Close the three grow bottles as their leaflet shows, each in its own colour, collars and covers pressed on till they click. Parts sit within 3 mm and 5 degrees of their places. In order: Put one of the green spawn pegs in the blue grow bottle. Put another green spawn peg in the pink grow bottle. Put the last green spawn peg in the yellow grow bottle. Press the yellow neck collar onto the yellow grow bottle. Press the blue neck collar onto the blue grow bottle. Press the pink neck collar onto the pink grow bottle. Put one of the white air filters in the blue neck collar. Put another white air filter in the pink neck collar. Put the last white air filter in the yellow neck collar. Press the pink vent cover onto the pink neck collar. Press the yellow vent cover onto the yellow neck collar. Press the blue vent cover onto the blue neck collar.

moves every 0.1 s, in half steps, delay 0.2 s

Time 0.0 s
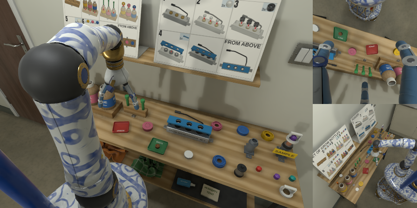C541 R463617391499600499417500556142t500418647i571541647m429541647e460538311

hold
R504500513500498500500t500506500i495497500m505497500
R513502531500496498500t500512500i490494500m510494500
R530504553503492496500t500511500i490494500m510494500
R548506569505486497500t500509499i491495499m509495499
R568508566505482495500t500506500i491495500m509495500
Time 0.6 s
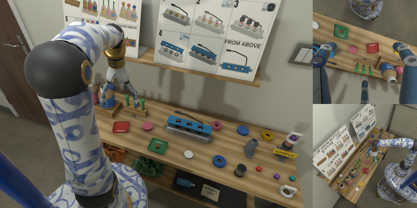C541 R465617395500600499416501554130t500427647i563536647m437536647e460538314

R584510554507478493500t500505500i490495500m510495500
R596512532510474491500t500506500i490494500m510494500
R600512506510472489500t500507500i490494500m510494500
R599512476510470489500t500508500i490494500m510494500
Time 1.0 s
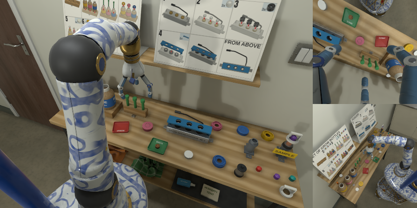C541 R480619408503600503409502542108t500435647i552530647m448530647e464540326

R591512450510470489500t500508500i490494500m510494500
R578510432510472489500t500508500i490494500m510494500
R564510421508474489500t500508500i490494500m510494500
R542510426506480491500t500508500i489494500m511494500
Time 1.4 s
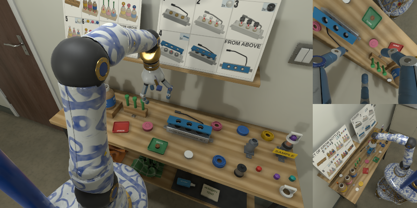C541 R500622402508599511403505522083t500445647i540523647m460523647e466539322

R524506437503486492500t500510500i490494500m510494500
R508502461501492496500t500512500i495497500m505497500
Rt500512500i496498500m504498500
R500500498t500512500
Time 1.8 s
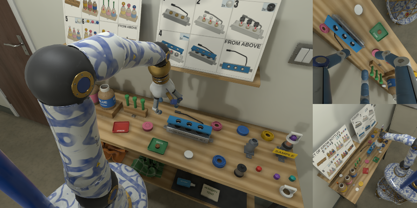C541 R508623388512598517401510509057t500456647i528516647m472516647e463538310

Rt500507498i488493496m512493496
R500500500500500500500t500502500i499500500m501500500
Rt500504499i497498499m503498499 B503504506
Rt500501501i505503502m495503502 B511513520
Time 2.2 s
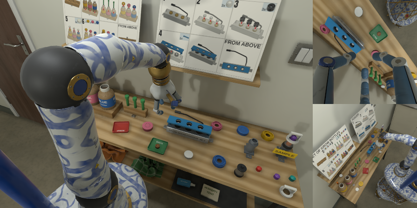C541 R508623387512598517401510508038t500469646i522513645m478513645e462538308

B520525538
Ri503502501 B526534552
Rm498501500 B529539559
B527537556
